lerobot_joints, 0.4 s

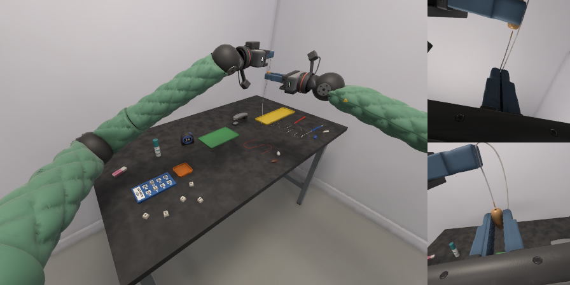R joints 76 56 -65 108 -93 14 -2, 884 -173 1214, 65 76 0, 76 -65 1, 13. L joints 76 22 -57 102 39 -37 36, 876 -159 1291, 64 -77 0, 77 64 0, 1. Torso joints 610. Camera 153 2 1388, 83 5 -56, 6 -100 0
{"right_j1.pos": 76.1, "right_j2.pos": 55.9, "right_j3.pos": -65.2, "right_j4.pos": 107.5, "right_j5.pos": -92.6, "right_j6.pos": 14.4, "right_j7.pos": -2.0, "right_grip.pos": 12, "left_j1.pos": 76.2, "left_j2.pos": 21.7, "left_j3.pos": -56.8, "left_j4.pos": 101.8, "left_j5.pos": 39.0, "left_j6.pos": -36.9, "left_j7.pos": 35.9, "left_grip.pos": 1, "t1.pos": 610.4}

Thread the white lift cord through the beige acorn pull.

{"right_j1.pos": 76.2, "right_j2.pos": 55.9, "right_j3.pos": -65.2, "right_j4.pos": 107.5, "right_j5.pos": -92.6, "right_j6.pos": 14.4, "right_j7.pos": -2.0, "right_grip.pos": 0, "left_j1.pos": 75.6, "left_j2.pos": 21.7, "left_j3.pos": -56.8, "left_j4.pos": 102.0, "left_j5.pos": 38.4, "left_j6.pos": -36.8, "left_j7.pos": 36.0, "left_grip.pos": 3, "t1.pos": 610.4}
